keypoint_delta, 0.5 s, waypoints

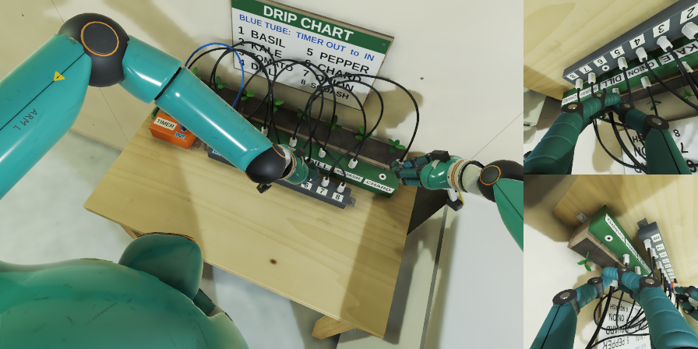R 346 671 392, -27 78 57, -84 10 -53, 0, tips 0 -6 144, 12 -3 142, -12 15 147. L 122 698 407, 42 78 45, -59 -14 80, 0, tips 0 8 145, 12 4 141, -12 -14 147. Base. Camera 1567, 3 88 48, 100 -3 0

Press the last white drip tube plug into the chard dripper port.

R502574505510483522511487523t500525484i500487492m500469483 L512578502510477524510480525t500476486i500509495m500530484 B500500500
